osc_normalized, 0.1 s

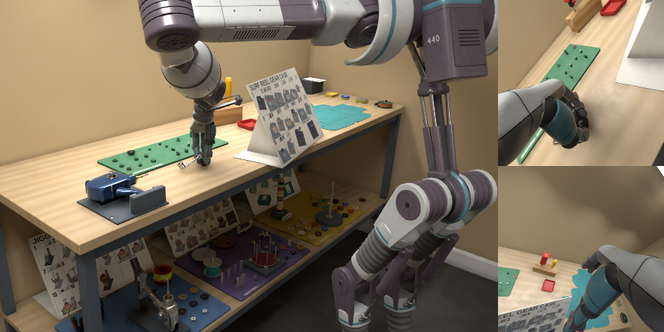R 597 68 567, 0 0 -100, 100 0 0, 119, tips 21 -14 152, 30 130 154, 6 130 155. L 438 472 33, -25 6 -97, -97 0 25, 23, tips 22 -35 153, 34 -80 154, 9 -77 154. Base. Camera -923 989 584, 83 -42 -37, -44 -90 3

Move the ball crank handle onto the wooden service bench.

[0.000, 0.000, 0.000, 0.000, 0.000, 0.000, -1.00, 0.000, 0.000, 0.000, 0.000, 0.000, 0.000, 0.000, 0.000, 0.000, 0.000, 0.000, -0.003, 0.000, 0.000, 0.000, 0.86, 0.000, 0.000, 0.000, 0.000, 0.000, 0.000, 0.000, 0.000, 0.000, 0.000, 0.000, 0.000]
